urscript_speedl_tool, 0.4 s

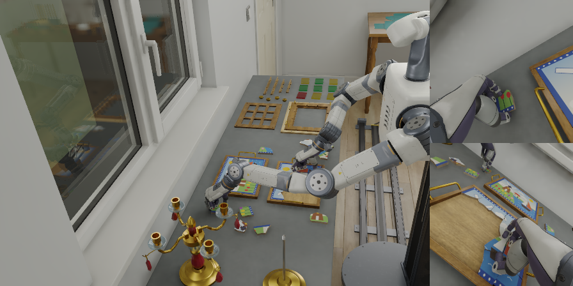R 287 1113 1461, -2 99 -15, -99 0 13, 21, tips 16 22 107, 17 71 109, 6 45 63, -10 43 56, -22 41 51. L -98 1110 1285, 0 100 0, 100 0 -8, 25, tips 15 -19 125, 15 -74 125, 6 -43 74, -10 -40 65, -21 -39 59. Base. Camera 1126, -5 53 85, 100 9 0

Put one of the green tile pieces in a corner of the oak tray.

speedl(in_tool([-0.005, -0.001, 0.002, 0.00, 0.00, 0.00]), a=5) # right
rq_move(238) # right
set_thumb([0.000, 0.000, 0.000]) # right
set_index([-0.001, 0.002, 0.001]) # right
set_middle([0.000, 0.000, 0.000]) # right
set_ring([0.000, 0.000, 0.000]) # right
set_little([0.000, 0.000, 0.000]) # right
speedl(in_tool([0.000, 0.000, 0.000, 0.00, 0.00, 0.00]), a=5) # left
rq_move(231) # left
set_thumb([0.001, -0.011, -0.002]) # left
set_index([0.003, 0.014, -0.002]) # left
set_middle([0.000, 0.000, -0.009]) # left
set_ring([0.000, 0.000, -0.006]) # left
set_little([-0.001, 0.000, -0.007]) # left
set_base([0.000, 0.000, 0.000])
